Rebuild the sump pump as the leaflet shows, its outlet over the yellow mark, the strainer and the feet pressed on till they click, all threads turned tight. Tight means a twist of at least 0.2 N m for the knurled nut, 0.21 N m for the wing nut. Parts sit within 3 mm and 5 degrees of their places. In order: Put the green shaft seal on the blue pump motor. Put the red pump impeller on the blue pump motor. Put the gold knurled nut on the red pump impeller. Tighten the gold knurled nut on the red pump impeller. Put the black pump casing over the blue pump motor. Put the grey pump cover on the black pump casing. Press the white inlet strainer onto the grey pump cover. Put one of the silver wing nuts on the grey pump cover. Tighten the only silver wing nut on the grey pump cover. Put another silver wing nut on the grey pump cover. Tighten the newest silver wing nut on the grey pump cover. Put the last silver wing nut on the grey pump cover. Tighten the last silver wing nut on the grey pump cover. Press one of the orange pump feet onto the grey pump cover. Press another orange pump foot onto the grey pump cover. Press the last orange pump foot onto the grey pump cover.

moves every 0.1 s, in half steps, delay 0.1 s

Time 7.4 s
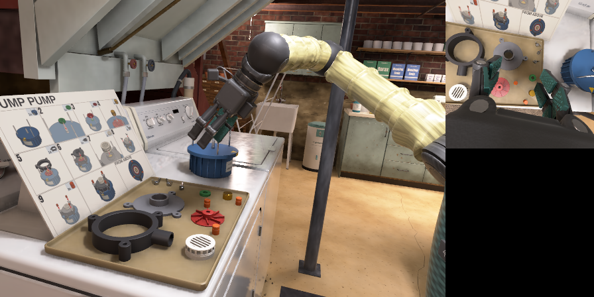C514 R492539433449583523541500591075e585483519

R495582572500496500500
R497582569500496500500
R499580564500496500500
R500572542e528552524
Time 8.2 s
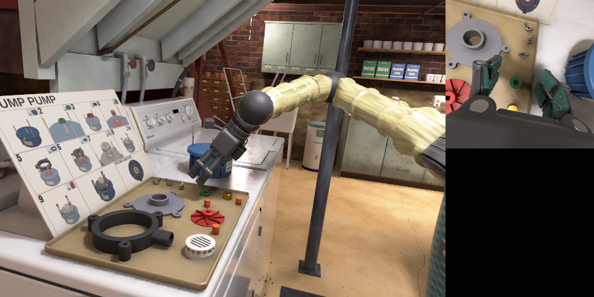C514 R490569453448583520537500593075e598507533

R499508498
R499506498
hold
hold
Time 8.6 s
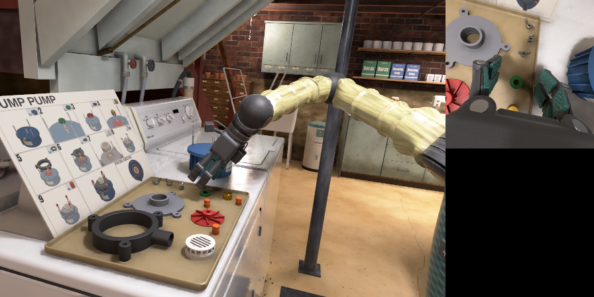C514 R490570453448583520537500593075e598508533

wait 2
R499514503501500497469
R496528506
R497534503
R500532500
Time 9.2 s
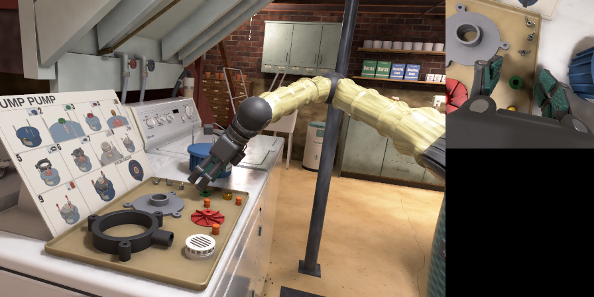C514 R490573454449583521537500593063e597508532

R501518497
R499508498
hold
hold
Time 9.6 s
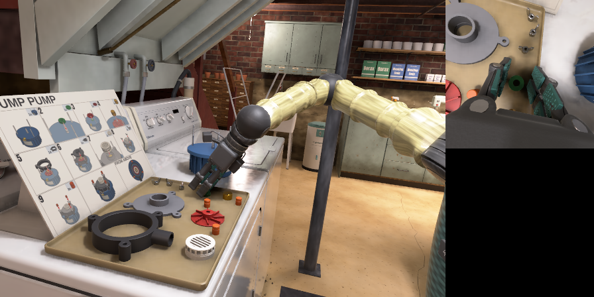C514 R490577454449583521537500593044e596509532

R500502500500500500478
hold
hold
hold
